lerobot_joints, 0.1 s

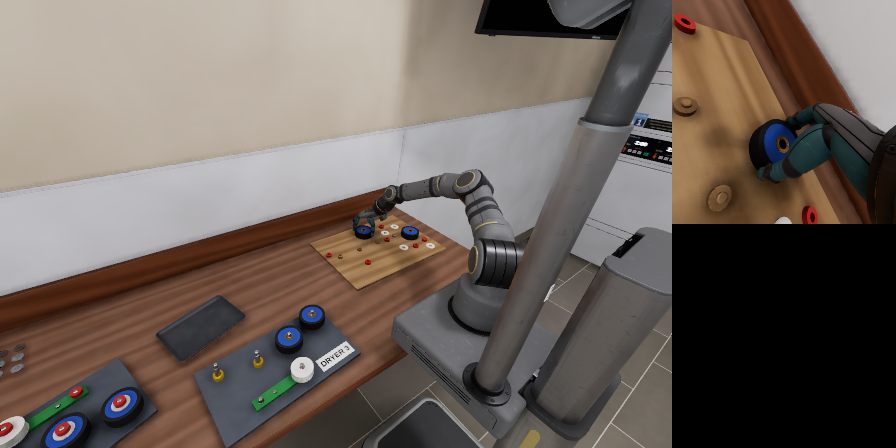R joints 46 70 47 71 -29 27 -36, 627 -107 856, 0 -1 -100, 91 41 0, 67, tips 13 3 105, 18 83 106, 3 82 106. Torso joints 587. Base. Camera -183 633 1540, 69 -51 -51, -58 -81 3
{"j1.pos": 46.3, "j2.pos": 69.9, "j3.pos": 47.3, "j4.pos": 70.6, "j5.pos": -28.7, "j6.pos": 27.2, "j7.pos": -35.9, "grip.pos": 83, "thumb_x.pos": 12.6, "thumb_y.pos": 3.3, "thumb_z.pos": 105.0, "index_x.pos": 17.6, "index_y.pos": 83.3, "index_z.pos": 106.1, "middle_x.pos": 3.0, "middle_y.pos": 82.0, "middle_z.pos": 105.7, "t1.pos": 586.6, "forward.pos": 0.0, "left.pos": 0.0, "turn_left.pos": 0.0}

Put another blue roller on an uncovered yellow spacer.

{"j1.pos": 46.8, "j2.pos": 65.6, "j3.pos": 47.5, "j4.pos": 74.9, "j5.pos": -28.1, "j6.pos": 26.9, "j7.pos": -33.7, "grip.pos": 63, "thumb_x.pos": 13.1, "thumb_y.pos": 17.3, "thumb_z.pos": 104.7, "index_x.pos": 16.9, "index_y.pos": 70.7, "index_z.pos": 108.0, "middle_x.pos": 3.2, "middle_y.pos": 76.1, "middle_z.pos": 105.7, "t1.pos": 586.6, "forward.pos": -0.1, "left.pos": 0.0, "turn_left.pos": 0.0}
